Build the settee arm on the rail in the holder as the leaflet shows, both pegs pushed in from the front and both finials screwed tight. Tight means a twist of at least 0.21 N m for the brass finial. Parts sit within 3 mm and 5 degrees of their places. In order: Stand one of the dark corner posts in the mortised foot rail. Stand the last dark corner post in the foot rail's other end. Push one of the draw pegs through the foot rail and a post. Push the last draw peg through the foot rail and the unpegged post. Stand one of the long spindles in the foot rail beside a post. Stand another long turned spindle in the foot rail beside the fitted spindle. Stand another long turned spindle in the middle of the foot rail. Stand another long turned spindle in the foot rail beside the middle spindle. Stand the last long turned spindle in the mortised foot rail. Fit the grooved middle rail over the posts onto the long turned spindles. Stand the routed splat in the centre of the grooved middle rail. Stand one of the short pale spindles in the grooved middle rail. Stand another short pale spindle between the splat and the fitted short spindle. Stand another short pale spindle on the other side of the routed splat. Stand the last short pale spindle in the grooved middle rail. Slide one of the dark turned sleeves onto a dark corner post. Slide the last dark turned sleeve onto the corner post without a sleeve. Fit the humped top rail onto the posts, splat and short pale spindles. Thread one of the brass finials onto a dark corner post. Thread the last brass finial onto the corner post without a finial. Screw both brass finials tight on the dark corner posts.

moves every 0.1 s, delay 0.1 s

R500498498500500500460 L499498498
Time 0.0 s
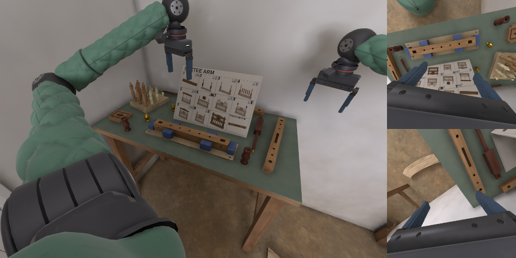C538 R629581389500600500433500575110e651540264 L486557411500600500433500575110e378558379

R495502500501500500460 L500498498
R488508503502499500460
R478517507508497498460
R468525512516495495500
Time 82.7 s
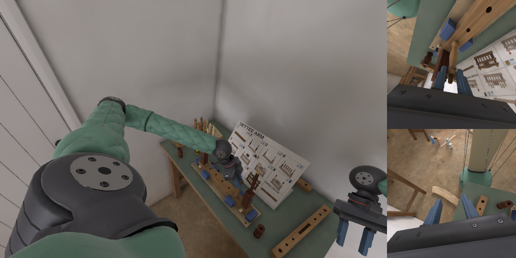C538 R620648289471574439410500543046e675565209 L556671359546584473550500587030e412588395

hold
hold
L498495500
L495490501
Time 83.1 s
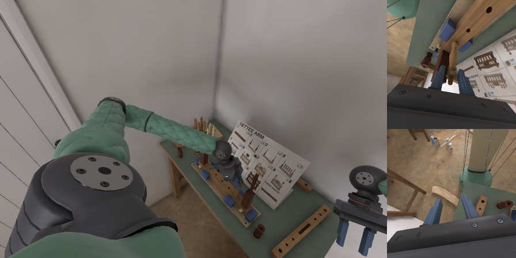C538 R620648289471574439410500543046e675565209 L556671358547585474550499587030e412588395

L492483504
L489477507
L495477515500498501500
L507482528499495503500
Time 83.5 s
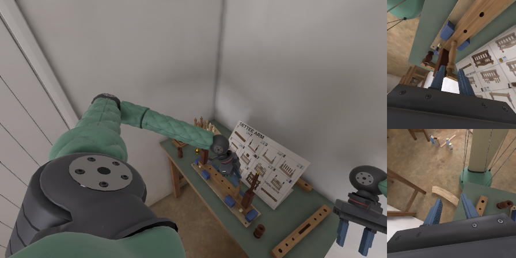C538 R620648289471574439410500543046e675565209 L553664361547585474549499587030e407584394

L518490539499490506500
L524495546498482509500
L522499547498475511507e531508510
L513500549499471512500e528504509
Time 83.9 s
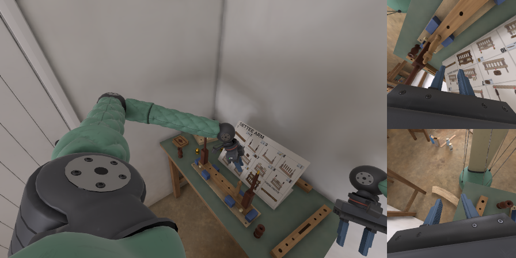C538 R620648289471574439410500543046e675565209 L560661378542589481531506595030e412584397

L501500549500469512500e520500507
L490499547501468511500
L481499547502468509500
L475500548502468508500
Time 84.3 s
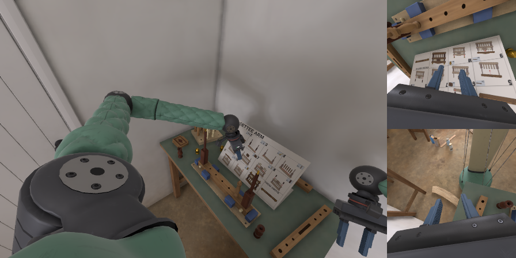C538 R619648288471574439410500543046e674565208 L560661399532595497485508599037e418583399

L472500546503470507500
L472500546504470506500
L471499547505469505500
L471499547505468504500e498497500
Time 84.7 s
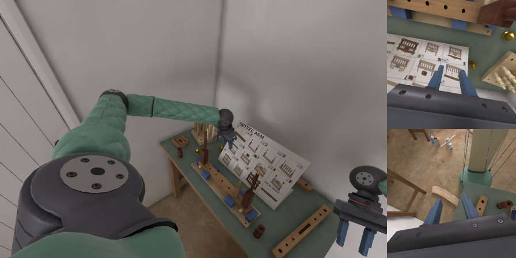C538 R620648288471574439410500543046e675565208 L547662422519597515439500579037e413581397

L471499547506468502500e499498500
L471498546507469501500e500500500
L470499546508470501500e503502501
L471498546509470500500
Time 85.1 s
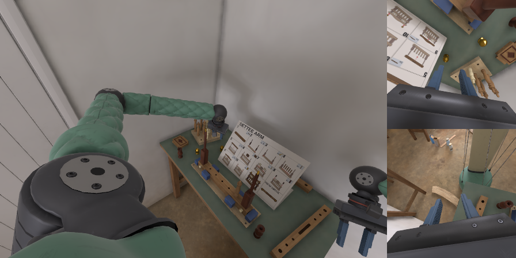C538 R620648288471574439410500543046e675565208 L535663443507595529410493543037e411579397

L472498545510470498500
L471498546511470497500
L471498546512472496500
L470498547512473496500
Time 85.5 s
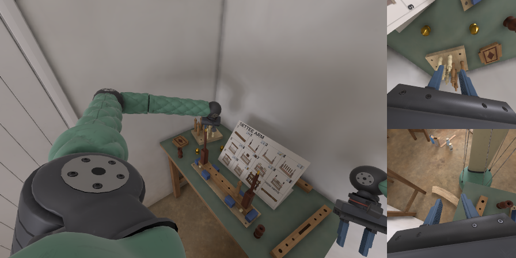C538 R620648288471574439410500543046e675565208 L524663460496591542400493505037e410580396

L472498545510478496500e510505503
L474499543508484497500e509503503
L480502533506491498500
L489508515
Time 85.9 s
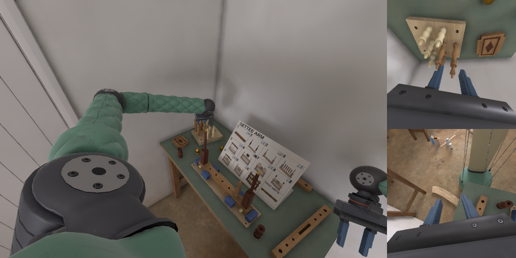C538 R620648288471574439410500543046e675565208 L512663481487585551403500475037e410580396

L496508504
L500503499
L501499498500500500500
hold
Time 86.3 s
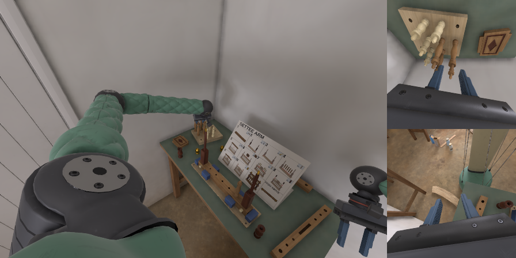C538 R620648288471574439410500543046e675565208 L511666482487585552403500475037e411581396

hold
hold
hold
L499497499
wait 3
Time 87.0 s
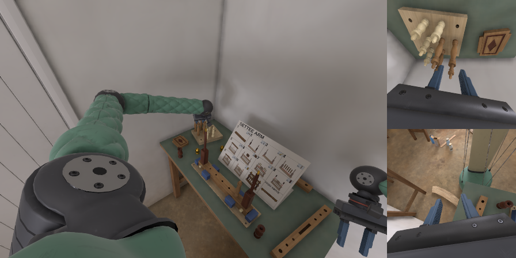C538 R620648288471574439410500543046e675565208 L511666482487585551403500475037e411581396

L498503502
L496510506
L495517510
L495519511
L496516509
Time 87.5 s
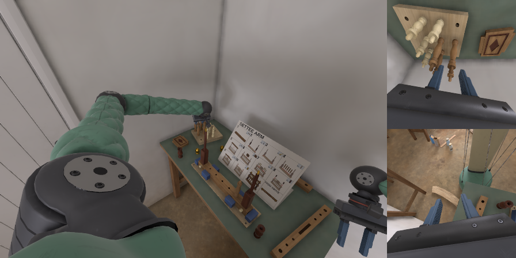C538 R620648288471574439410500543046e675565208 L510670485487585551403500475037e412583396

L499509505501500500462
L500503502
hold
hold
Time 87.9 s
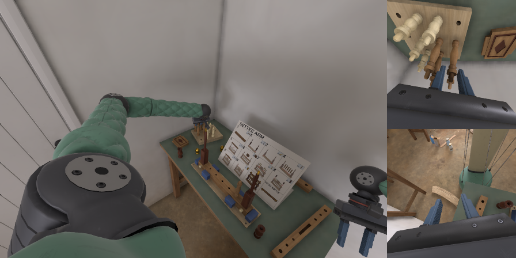C538 R620648288471574439410500543046e675565208 L509676488487585552403500475021e414585396

L499497498
L499493499
L499487499
L500480498
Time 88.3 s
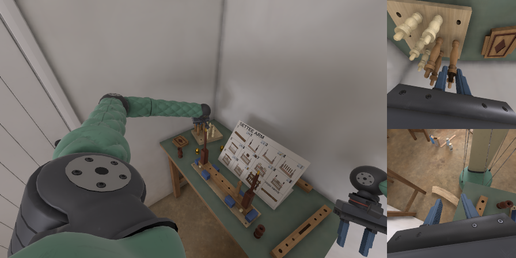C538 R620648288471574439410500543046e675565208 L509675488487584552403500475020e414585396

L502476494
L510478481499502500500
L519482467497506501500e504497502
L525489456495512502500e504497502
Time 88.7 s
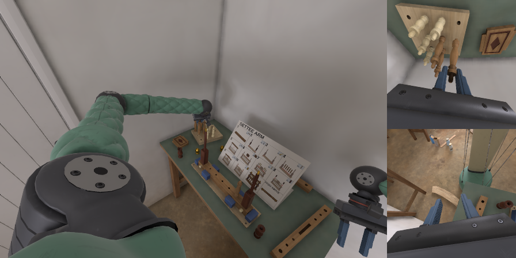C538 R620648288471574439410500543046e675565208 L513666481488585551402499479020e411582396

L528492451493518502500e504499502
L530495449492522502500e503501501
L530495449492525502500e504503501
L530496449492526501500e506502502
